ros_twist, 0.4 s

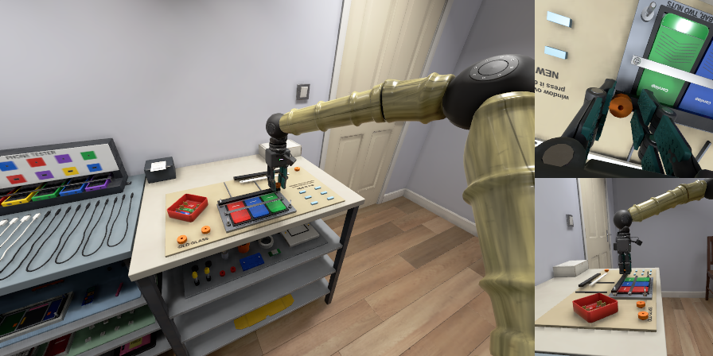R 813 -77 64, 0 0 -100, -36 93 0, 32. Camera 141 -5 475, 87 -4 -50, -5 -100 0

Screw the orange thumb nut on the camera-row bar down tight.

twist: {linear: {x: -0.039, y: -0.026, z: 0.001}, angular: {x: 0.00, y: 0.00, z: 0.00}}
gripper: {position: 0.032}
